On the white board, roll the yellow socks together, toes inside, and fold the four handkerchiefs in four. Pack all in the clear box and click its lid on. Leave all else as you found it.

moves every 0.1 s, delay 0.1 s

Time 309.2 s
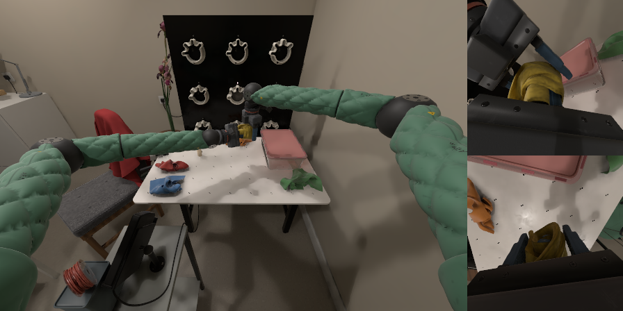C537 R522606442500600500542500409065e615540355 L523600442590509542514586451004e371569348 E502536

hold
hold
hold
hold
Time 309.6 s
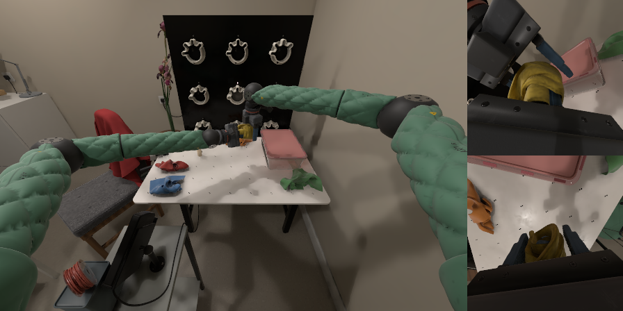C537 R522606442500600500543500409065e615540355 L523600442590509542514586451004e371569348 E502536

R500499499
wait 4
R500498499500500500497
hold
hold
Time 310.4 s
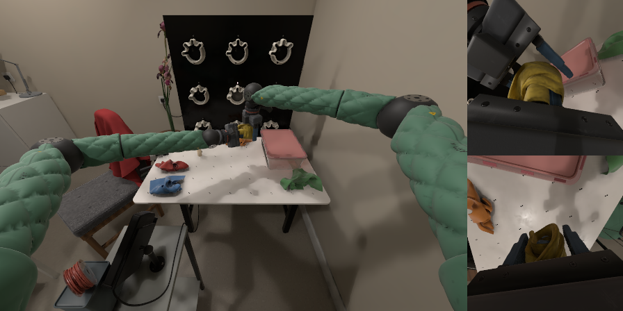C537 R522606442500600500543500409062e615540355 L523600442590509542514586451004e371569348 E502536

R501499499500500501497
hold
R501499499500500500497
hold
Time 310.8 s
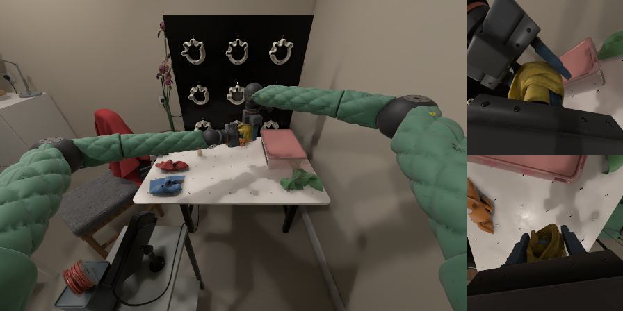C537 R522606442500600500543500409056e615540355 L523600442590509542514586451004e371569348 E502536

R500498498500500500497
hold
R501498499501500500497
hold
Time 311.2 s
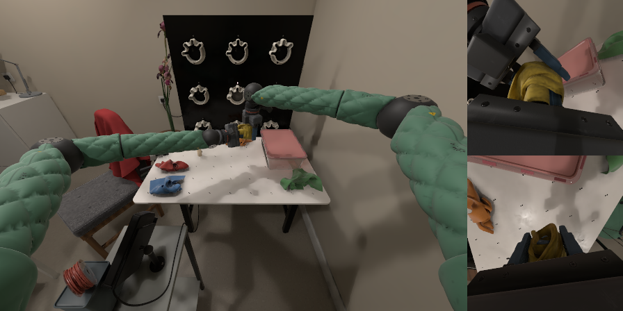C537 R522606442500600500543500410050e615540355 L523600442590509542514586451004e371569348 E502536

R501498499500500500497
hold
R500499499500500500497
hold
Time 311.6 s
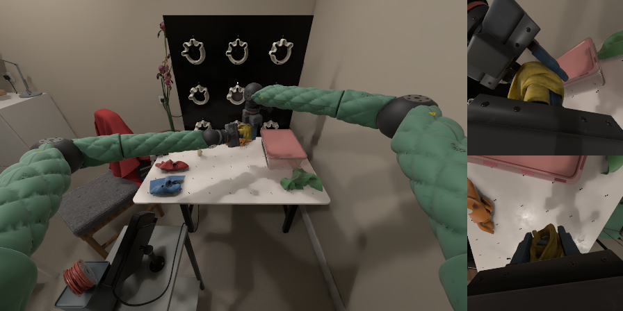C537 R522606442500600500543500409044e615540355 L523600442590509542514586451004e371569348 E502536

R500498498500500500497
R501498498
hold
hold
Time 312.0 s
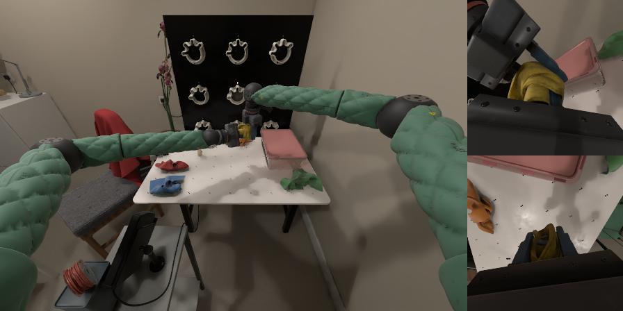C537 R522606442500600500543500409042e615540355 L523600442590509542514586452004e371569348 E502536

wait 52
L501499498500500500515
L501499498500500500505
L501499498500500500505
hold
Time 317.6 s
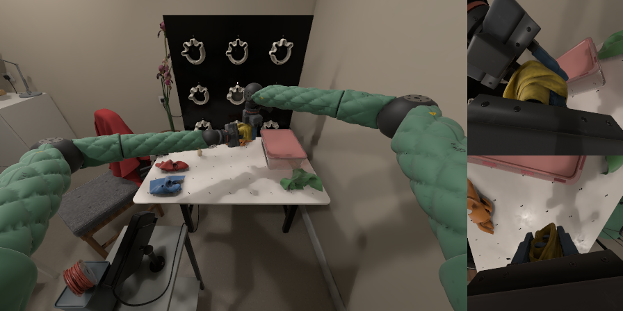C537 R522606442500600500542500409042e615540355 L523600442590509543514586452008e371569348 E502536

hold
hold
hold
R500498499500500500496 L501498498
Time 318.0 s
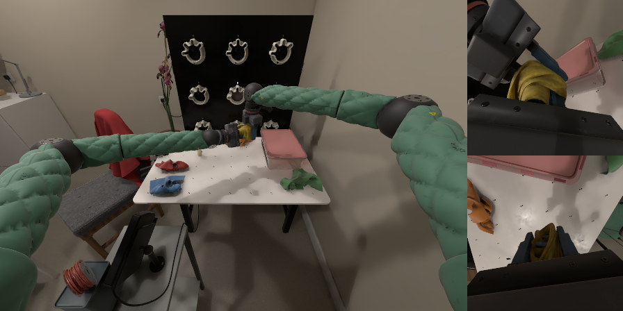C537 R522606442500600500542500409043e615540355 L523600442590509543514586452011e371569348 E502536

L500498497500500500497
L499498497
L498499496500500500495
L497498496500500500504
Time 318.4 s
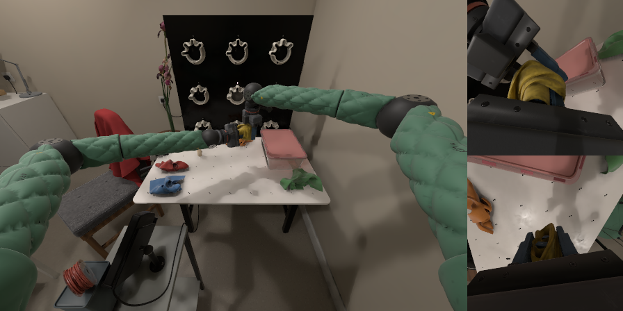C537 R522606441500600499542499409040e615540355 L523600442590509543514586452004e370570348 E502536

L496498495
L495498495
L495498494
L495498494
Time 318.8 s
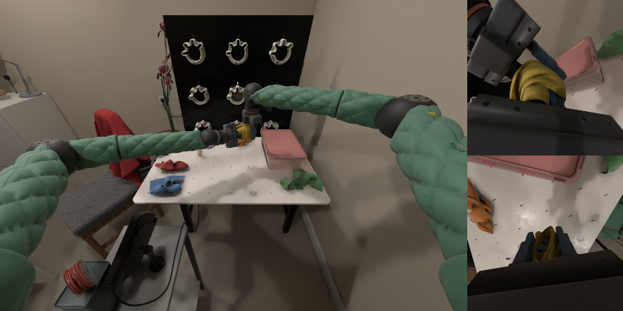C537 R522606441500600499543499409040e615540355 L520600441590509543515586452009e368570346 E502536

R501499500501500500497 L496498495
R501499500501500500496 L497498496
L498498497
R501498499500500501497
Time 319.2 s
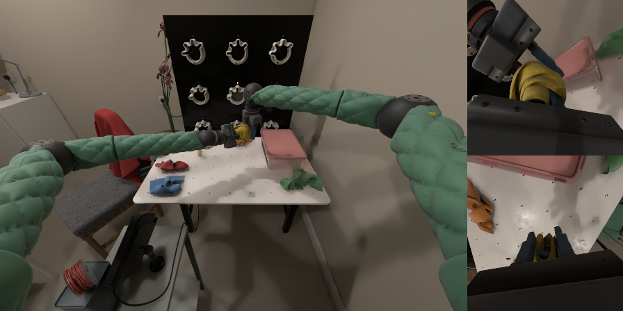C537 R522606442500600500543500409036e615540355 L518599440590509543515586452009e366569345 E502536

Re493502503
R501498499500500500497
hold
R500499498500500500497
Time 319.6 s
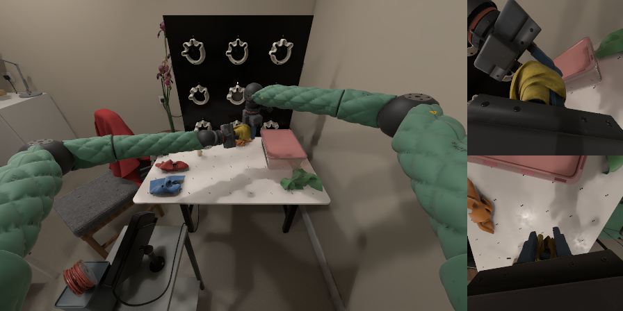C537 R522606442500600500543500410030e615539355 L518599440590509543514586452009e366569345 E502536

hold
R501499499500500500497
R501498499
R501498499500500500497
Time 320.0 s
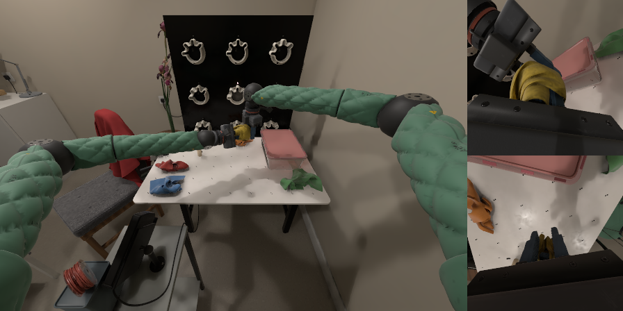C537 R522606442500600500543500410024e615539355 L518600440590509543514586452009e366569345 E502536

hold
R500498499500500500497
hold
R500499499500500500497
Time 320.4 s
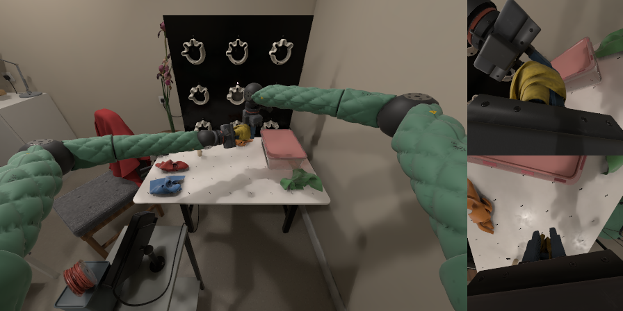C537 R522606442500600500543499410018e615539355 L518599439590509543514586452009e366569345 E502536

R501499499
R501498499501500500497
hold
R501498498500500501497
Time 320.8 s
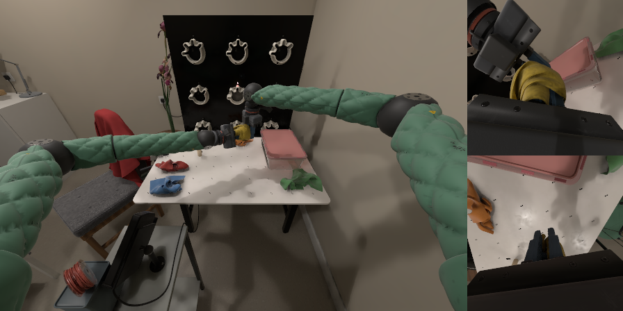C537 R522606442501600500543500410013e615539355 L518600439590509543514586452009e366569345 E502536

hold
R501499499500500500497
R500499499
R500499499500500500497
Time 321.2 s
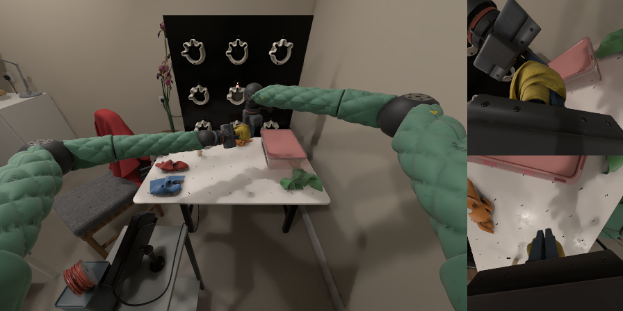C537 R522606442500600500543500410004e615539355 L518600439590509543514586452009e366569345 E502536

hold
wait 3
R501498499500500500523
hold
hold
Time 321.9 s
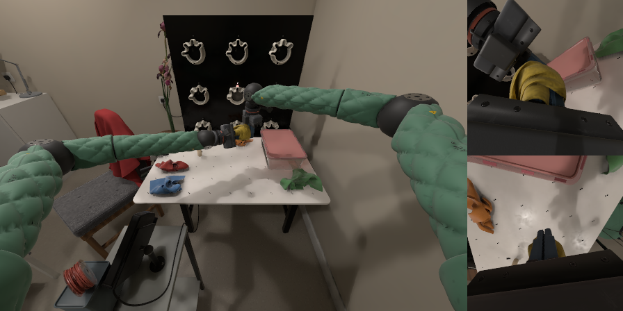C537 R522606442500600500543500410001e615539355 L518600440590509543514586452009e366569345 E502536

hold
hold
hold
R501499499500500500525
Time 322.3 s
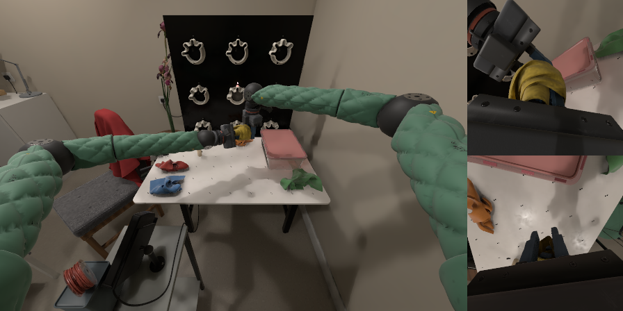C537 R522606442500600500543500410024e615539355 L518599439590509543514586452010e366569345 E502536

R502499499
R502496500500500500523 L501499498502501501500
R500491502 L501499498506501502500
R498485504501500500520 L501498499509501504500
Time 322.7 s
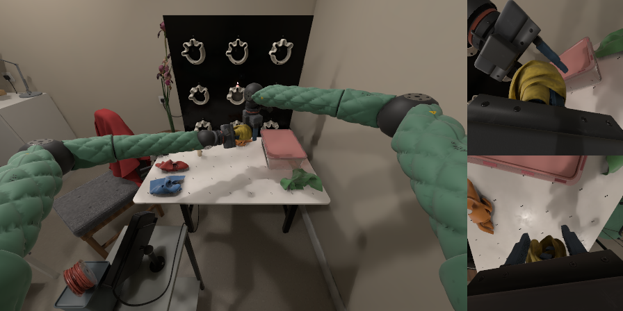C537 R523606442500600499543499410069e614539355 L518600439590509542513587453010e366568345 E502536

R496479506 L501499499510501505500
R495474507500500500519 L501497499511501506500
R494474506 L501499498511501505500
R492478503 L501499498511501505500
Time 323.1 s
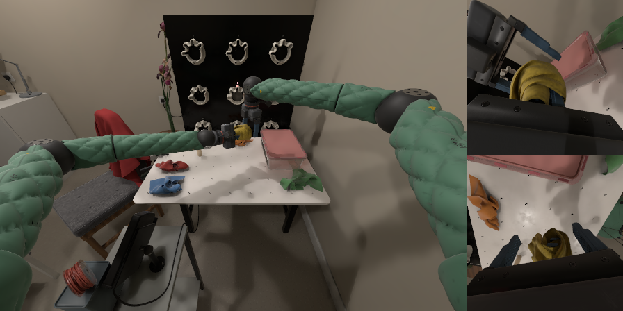C537 R520596445500600500543500410107e611535356 L518599439590509542506595468010e366569345 E502536

R488482499 L501499498510501504500
R485486495 L501497499508500504500
R483488492 L501498499507500503500
R483489490 L502498498507501503500
